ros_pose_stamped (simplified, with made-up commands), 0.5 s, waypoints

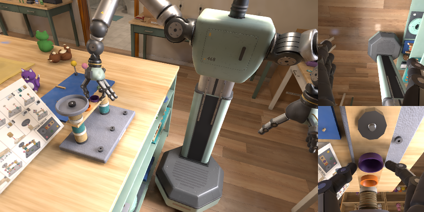R 343 -549 1025, 34 5 -94, -16 99 0, 50, tips 0 -35 145, 23 101 131, 0 33 146, -23 102 130. L 415 250 1150, 0 0 -100, 0 -100 0, 126, tips 0 76 145, 23 -74 147, 0 -74 147, -23 -74 147. Base. Camera 980 -34 1611, -75 -22 -63, -33 94 7
right_pose: {position: {x: 0.3430, y: -0.5495, z: 1.0252}, orientation: {x: -0.081, y: 0.981, z: 0.013, w: 0.176}}
right_gripper: {position: 0.0501}
right_thumb: {thumb_x: 0.0000, thumb_y: -0.0349, thumb_z: 0.1450}
right_index: {index_x: 0.0230, index_y: 0.1005, index_z: 0.1311}
right_middle: {middle_x: 0.0000, middle_y: 0.0329, middle_z: 0.1464}
right_ring: {ring_x: -0.0230, ring_y: 0.1021, ring_z: 0.1297}
left_pose: {position: {x: 0.4152, y: 0.2504, z: 1.1505}, orientation: {x: -1.000, y: 0.000, z: 0.001, w: 0.000}}
left_gripper: {position: 0.1261}
left_thumb: {thumb_x: 0.0000, thumb_y: 0.0757, thumb_z: 0.1449}
left_index: {index_x: 0.0230, index_y: -0.0740, index_z: 0.1466}
left_middle: {middle_x: 0.0000, middle_y: -0.0740, middle_z: 0.1466}
left_ring: {ring_x: -0.0230, ring_y: -0.0740, ring_z: 0.1466}
base: {forward: 0.0000, left: 0.0000, turn_left: 0.000}

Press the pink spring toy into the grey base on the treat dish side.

right_pose: {position: {x: 0.2957, y: -0.5659, z: 1.0702}, orientation: {x: -0.076, y: 0.981, z: 0.013, w: 0.178}}
right_gripper: {position: 0.0511}
right_thumb: {thumb_x: 0.0000, thumb_y: -0.0358, thumb_z: 0.1450}
right_index: {index_x: 0.0230, index_y: 0.1030, index_z: 0.1286}
right_middle: {middle_x: 0.0000, middle_y: 0.0333, middle_z: 0.1464}
right_ring: {ring_x: -0.0230, ring_y: 0.1031, ring_z: 0.1286}
left_pose: {position: {x: 0.4154, y: 0.2507, z: 1.1510}, orientation: {x: -1.000, y: 0.000, z: 0.001, w: 0.000}}
base: {forward: 0.0000, left: 0.0000, turn_left: -0.001}
